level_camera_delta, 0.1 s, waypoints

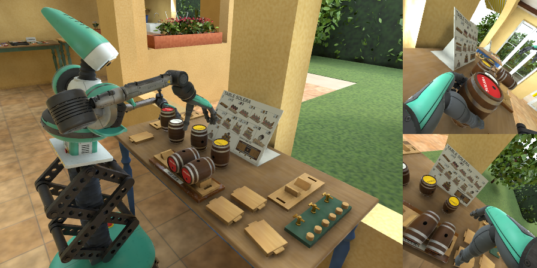R -6 406 910, 0 100 0, 78 0 63, 96, tips 15 -12 123, 21 106 124, 4 106 125, -13 107 122, -28 104 102. L -185 617 1456, -9 35 -93, -100 0 10, 88, tips 15 8 124, 21 -95 125, 3 -95 125, -13 -93 121, -28 -90 109. Base. Camera 712, 1 44 90, 100 -2 0

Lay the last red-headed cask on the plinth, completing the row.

R500500500 L500489500500500500486t502452500i500528499m501515499r500506500l500500500 B500500500
